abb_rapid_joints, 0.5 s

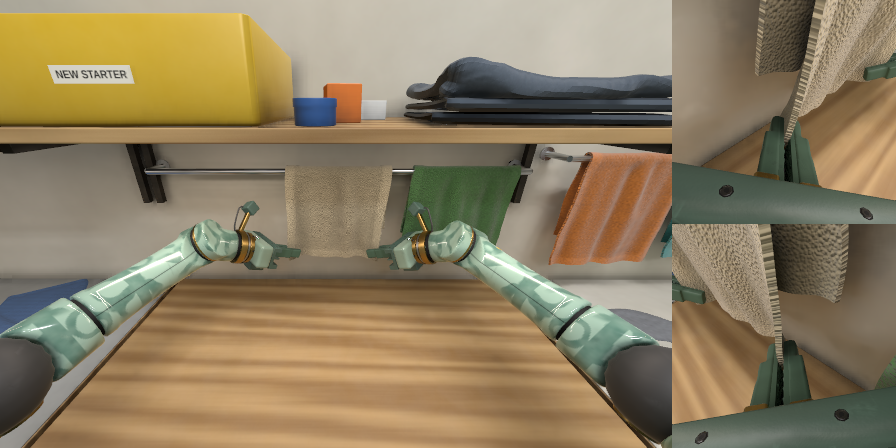R joints 91 22 -60 53 -92 47 -54, 815 -91 136, 58 71 -41, 77 -63 -1, 3. L joints 94 24 -66 53 -86 46 -54, 816 103 137, 58 -70 -42, -77 -64 1, 3. Torso joints 149. Base. Head 0 24. Camera 252 0 463, 91 0 -41, 0 -100 0
T_ROB_R: MoveAbsJ [91.1,22.1,-60.2,53.1,-91.8,47.4,-53.6], vmax, fine, tool0;
T_ROB_R: g_MoveTo 2.8;
T_ROB_L: MoveAbsJ [93.6,24.1,-65.8,53.0,-85.6,45.8,-54.2], vmax, fine, tool0;
T_ROB_L: g_MoveTo 3.0;
Set_torso [148.9];
Set_base [0.0,0.0,0.0];
Set_head [0.0,24.0];

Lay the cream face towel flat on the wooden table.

T_ROB_R: MoveAbsJ [90.3,27.4,-61.9,63.7,-94.2,47.2,-44.9], vmax, fine, tool0;
T_ROB_R: g_MoveTo 0.0;
T_ROB_L: MoveAbsJ [93.4,29.7,-68.2,63.9,-88.8,44.5,-44.2], vmax, fine, tool0;
T_ROB_L: g_MoveTo 0.0;
Set_head [0.0,24.1];
